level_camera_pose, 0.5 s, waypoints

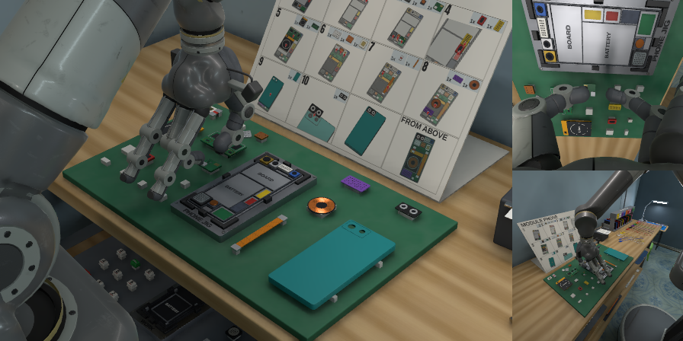R -82 639 1004, 0 100 -1, -71 -1 -70, 23, tips 0 -24 158, 30 124 158, 0 22 160, -30 124 157. Base. Camera 692, -1 55 83, 100 2 0
R480660501500600499429499430023t500500500i500500500m500500500r500500500 B500500500

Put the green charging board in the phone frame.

R479662507500600500429500429024i500501499
